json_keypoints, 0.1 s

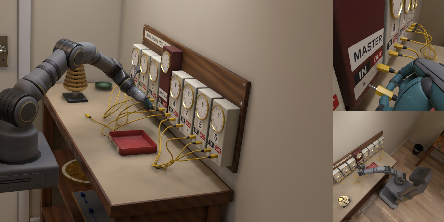R 599 213 98, 65 0 -76, 0 -100 0, 2, tips 15 28 90, 16 47 91, 6 38 52. Base. Camera -154 -1543 760, 40 86 -33, 92 -39 9
{"arm": {"points": [521.3, 213.5, 189.2, 598.9, 224.2, 97.6, 598.9, 202.6, 97.6], "thumb": [15.2, 28.3, 90.3], "index": [15.6, 46.9, 90.9], "middle": [5.6, 38.1, 51.7]}, "base": [0.0, 0.0, 0.000]}

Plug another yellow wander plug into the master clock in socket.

{"arm": {"points": [528.0, 212.1, 186.6, 605.4, 221.9, 94.9, 605.5, 201.9, 95.0], "thumb": [16.7, 38.9, 85.7], "index": [16.9, 38.7, 86.6], "middle": [5.6, 38.1, 52.1]}, "base": [-0.1, -0.1, 0.000]}
